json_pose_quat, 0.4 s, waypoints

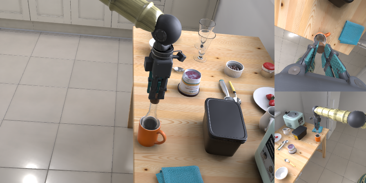R 723 -748 246, 1 -1 -100, -62 -78 1, 21. Camera 73 -1197 906, 59 48 -65, 69 -71 10
{"arm": {"position": [0.723, -0.748, 0.246], "rotation": [0.006, 0.944, -0.330, 0.006], "gripper": 0.021}}

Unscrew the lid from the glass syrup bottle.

{"arm": {"position": [0.723, -0.748, 0.216], "rotation": [0.000, 0.950, -0.314, 0.003]}}
